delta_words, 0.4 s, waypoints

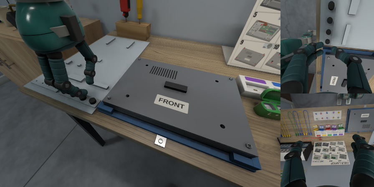R 468 -247 49, 0 100 0, -93 0 37, 126, tips 0 -75 146, 12 74 147, -12 74 147. L -132 167 176, -2 100 -4, 33 4 94, 19, tips 0 19 145, 12 -17 147, -12 -18 147. Base. Head 22 49. Camera 237, 0 75 66, 100 0 0

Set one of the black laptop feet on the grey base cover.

R right 0 tipaway 0 L left 1 down 49 away 3 cw 3 open 1t500500500i500500500m500500500
